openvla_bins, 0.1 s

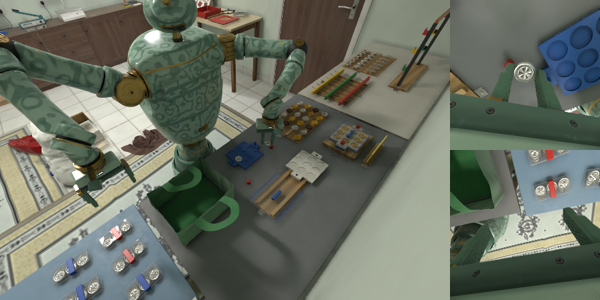R -337 122 632, 6 68 73, -73 53 -44, 110. L 197 -41 968, 6 68 73, -100 2 6, 33. Base. Camera 741, -6 -68 -73

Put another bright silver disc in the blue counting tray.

128 128 128 128 128 128 255 114 137 121 128 128 128 67 128 128 128
